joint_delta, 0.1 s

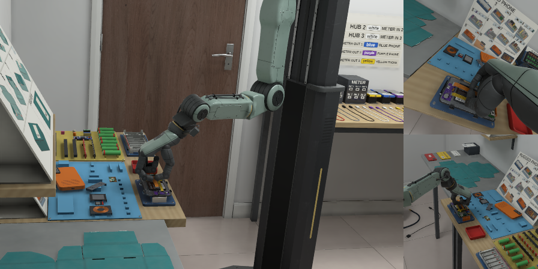R joints -12 -7 102 -17 -63 42, 525 62 42, 2 13 -99, 91 -42 -3, 0, tips 22 46 128, 25 67 130, 8 52 85, -13 49 75. Torso joints 777. Camera 1319 1511 705, -53 -80 -29, -85 53 9

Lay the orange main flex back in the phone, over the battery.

R505488496500515499501t500500500i500499500m500500501r500500500
